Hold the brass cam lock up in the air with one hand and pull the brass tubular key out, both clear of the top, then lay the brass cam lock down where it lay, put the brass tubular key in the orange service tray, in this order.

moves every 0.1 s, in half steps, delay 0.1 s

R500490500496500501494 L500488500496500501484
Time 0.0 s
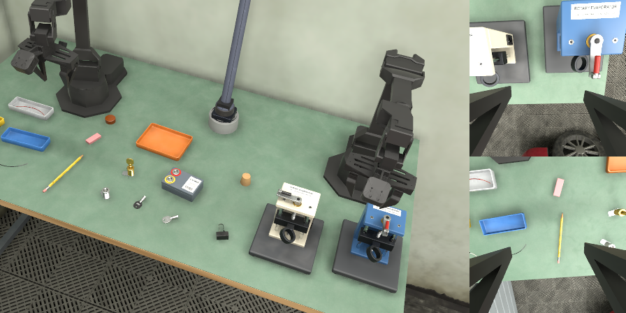C545 R400711519500600502595501468066 L596713433501600502595500468066

R503494499494498498500 L492488504494502504500
R506498496492492497500 L480488508493506508500
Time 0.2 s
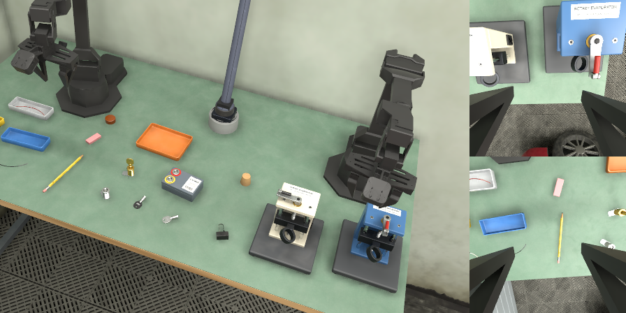C545 R400711519500600502595501468060 L596713433501600502595500468057

R513510494489484494500 L455488521489512515500
R520522490484474492500 L427486536486520523500
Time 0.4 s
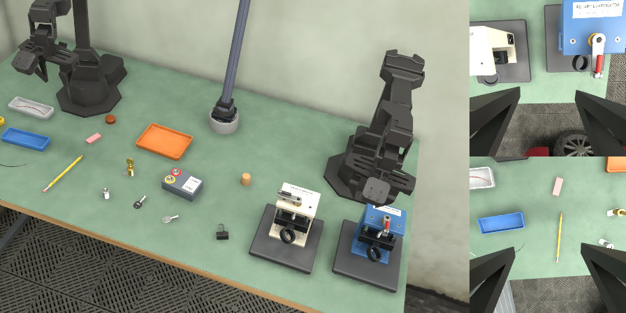C545 R401712518501600501595500470060 L595713433499600501595501467050

R527532488479464489500 L400484553482528530500
R534538486475458485500 L384484562480532535500
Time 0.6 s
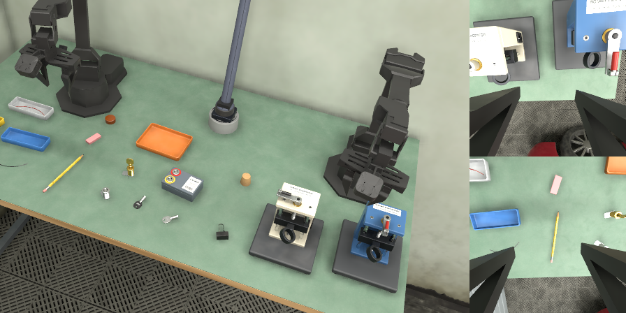C545 R402714517503600498597497477060 L590713436494600499593505463050

R539542486473456485500 L376484566476534539500
R541544484472456484500 L374484567478536539500
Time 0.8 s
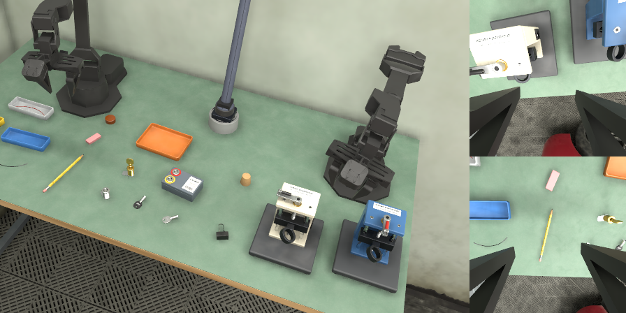C545 R404718516507599493599492489060 L581713440485599495589511455050

R539544484472456484500 L375484564478534539500
R540542482472456484500 L377484564478534539500
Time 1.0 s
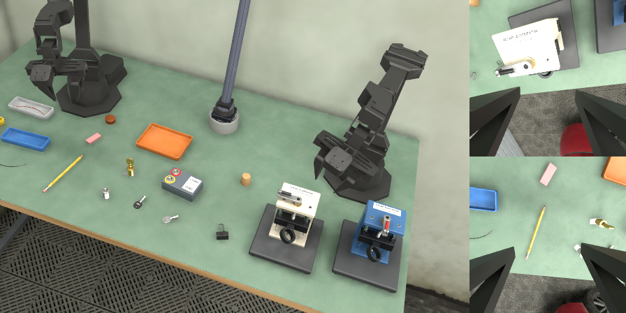C545 R407722515513598488599488502060 L571713445475596492582517446050

R540542482473458485500 L380486563478534539500
R537542483474458483500 L382490564478534541500
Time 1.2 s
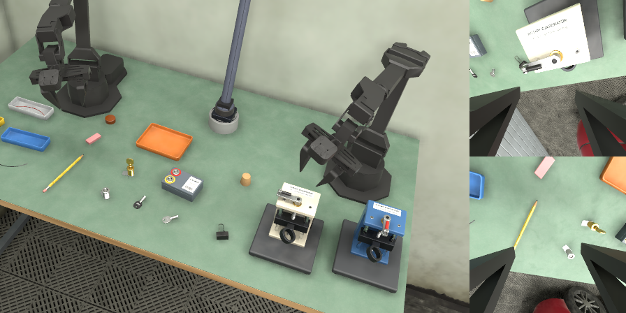C545 R410727513519597484597484516060 L562713450465593490576522438050

R537542483474458483500 L383498566478534541500
R535542482474460483500 L383504566480534542500
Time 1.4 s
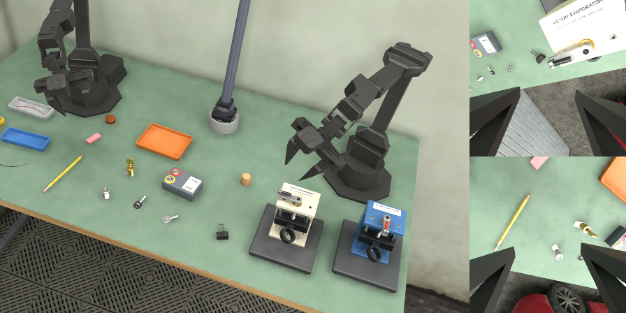C545 R413731512525595480594481529060 L553714454455589490567526430050

R534546480474460483500 L383510566480534540500
R535548478476460483500 L383512566480532540500
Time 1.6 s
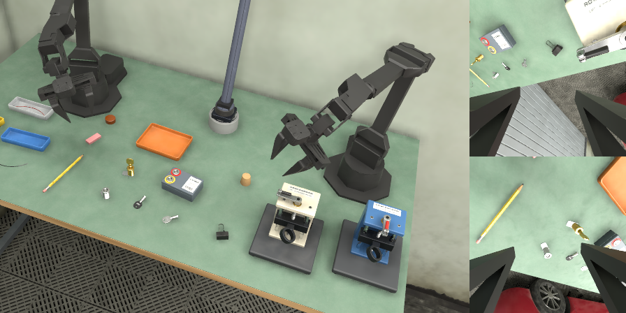C545 R416734511531592477589480542060 L544715459446583490558528423050

R533548477476460483500 L382516564480532540500
R532546479478462484500 L382524564482532540500
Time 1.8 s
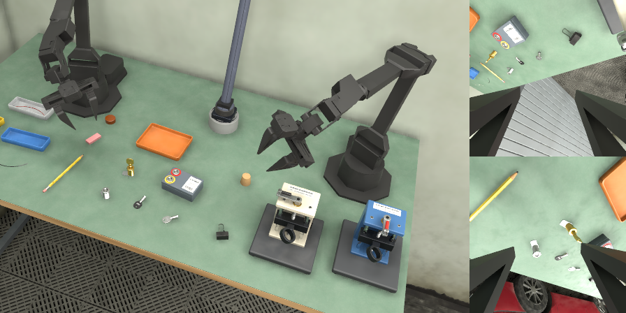C545 R419738510538589476582480554060 L535717464437577491547529417050

R532546479479460482500 L382528564483532539500
R534546480479460482500 L384530562485530539500
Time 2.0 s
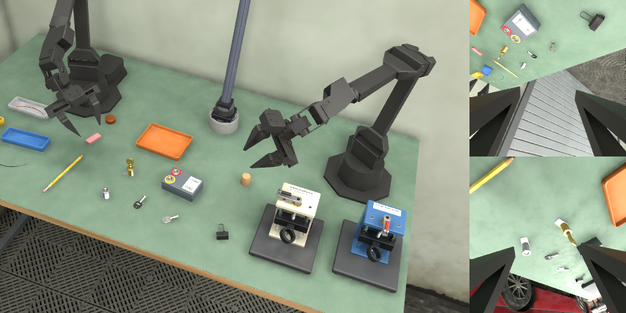C545 R422742508544586476574480564060 L526719469428570494536529411050

R534546480477460482500 L386530563485530539500
R536546480477462482500 L386530563487528540500
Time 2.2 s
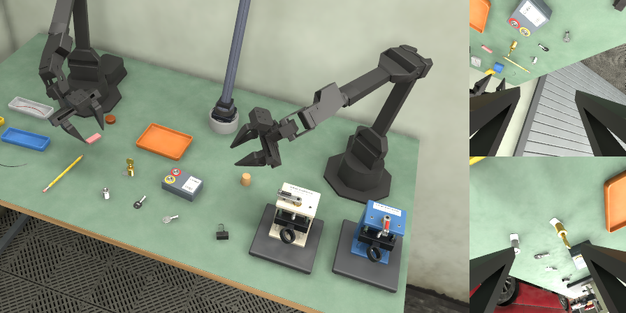C545 R425746507551583477564481575060 L517722474422562498524527407050

R535546482479462482500 L389530562487528538500
R537546483479462482500 L389526562490526537500
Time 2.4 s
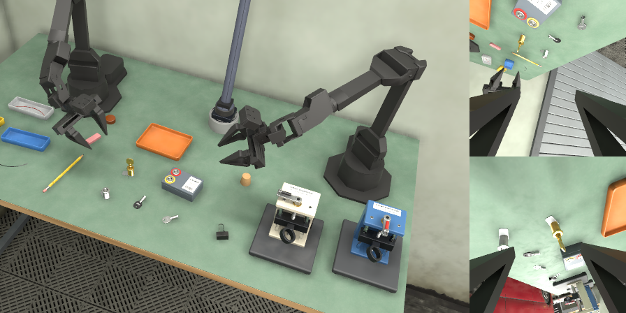C545 R428750506557579478553484583060 L508725478416554502512523403050

R539544484479462482500 L390526562490526537500
R541542486479460482500 L387520561491528539500
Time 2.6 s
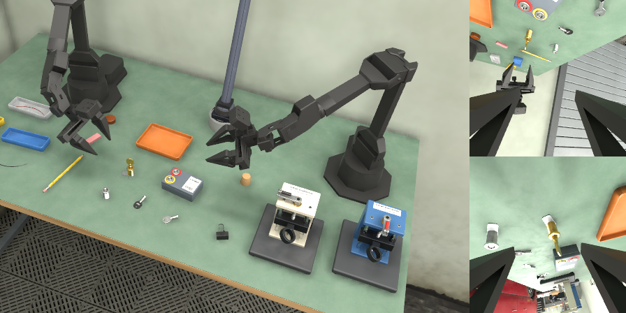C545 R431754505563575481543487589060 L500729483412547507502519402050

R544540489480460483500 L387516559491528539500
R547536491478460484500 L388514557491528539500
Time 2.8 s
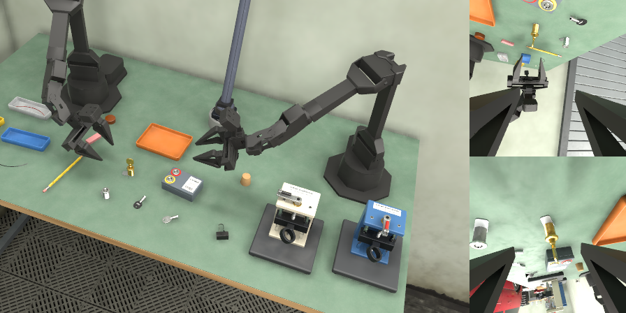C545 R433759504568572484532490594060 L492733488409539513492514401050

R546526488479466487500 L402508552492524535500
R540514488483474488500 L422502543494520530500
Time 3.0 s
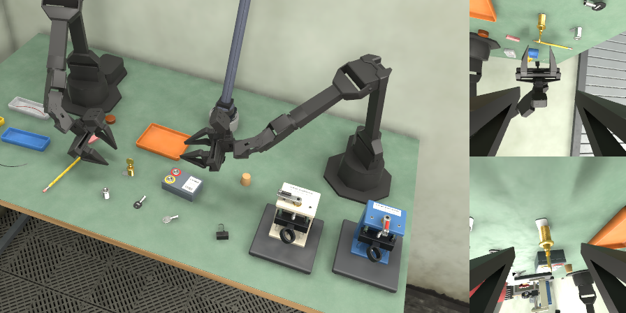C545 R436762504572568489521494598060 L484736492407532519483510402050

R529504489488482492500 L446492528497514522500
L467484516
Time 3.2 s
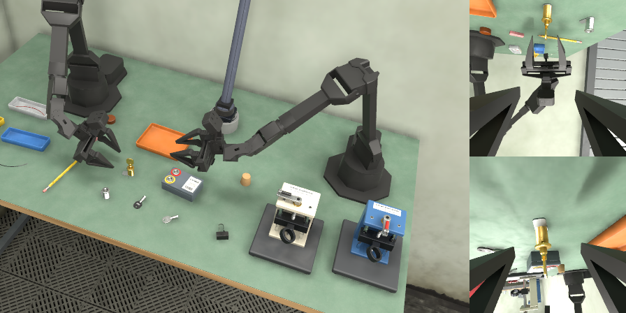C545 R439764504575566491514497599060 L479738495406526524478508403050

hold
hold
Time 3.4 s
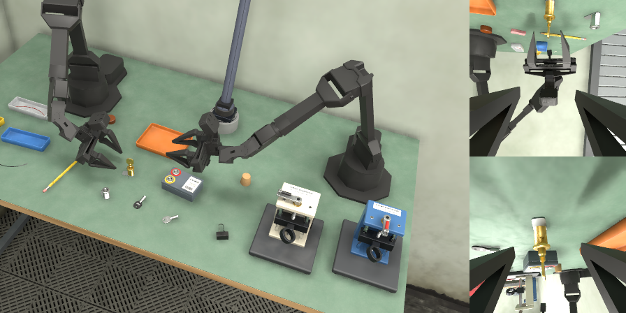C545 R440765504575565493512498599060 L477739496406524525476507403050

R508490490494498498478
R515498488
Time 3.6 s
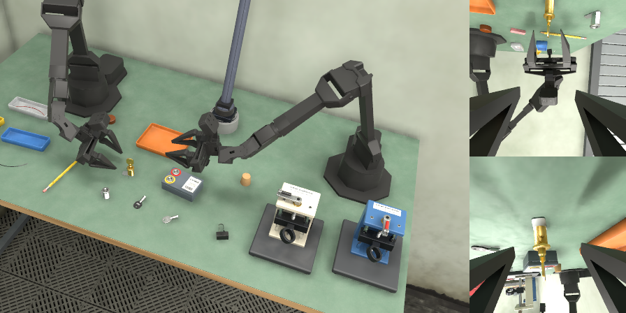C545 R440765504576565493512498599060 L477739496406524525476507403050

R525508487492500499500
R539522484491502501500
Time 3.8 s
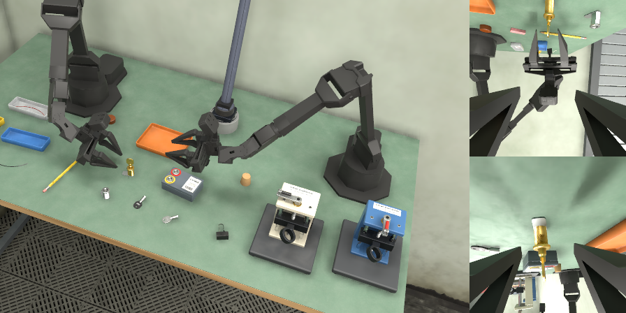C545 R441766504576565493511498599043 L477739496406524525476507403050

R548532482489504502500
R548534489
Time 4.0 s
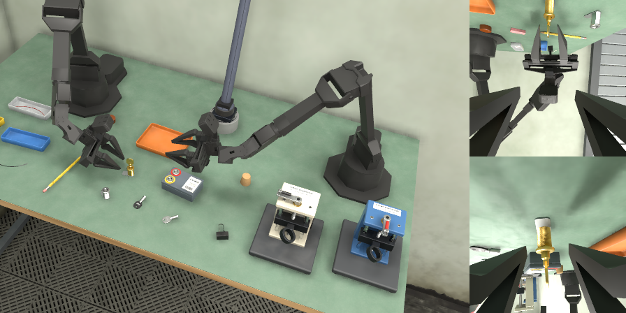C545 R443768502575565490512501599038 L477739496406524525476507403050

R542530493493502502500
R532520494
